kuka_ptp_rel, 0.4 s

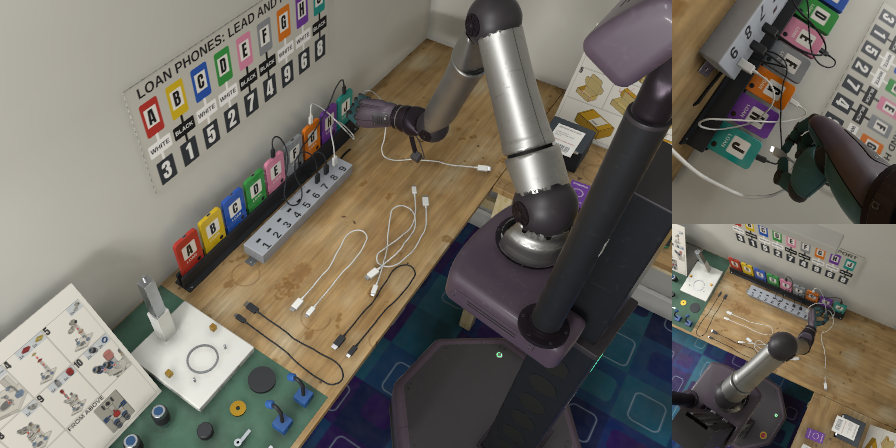R joints 24 48 3 113 -32 -61 -77, 639 -139 180, 84 -50 -20, 50 87 -5, 2, tips 17 34 107, 18 57 108, 7 45 63, -10 43 56, -22 42 51. Torso joints 685. Base. Camera -175 811 1168, 45 -47 -76, -72 -69 0

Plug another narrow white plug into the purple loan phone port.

PTP_REL {A1 0.26, A2 5.17, A3 -3.46, A4 -18.66, A5 -35.21, A6 -3.85, A7 17.37}
GRIP(0.0)
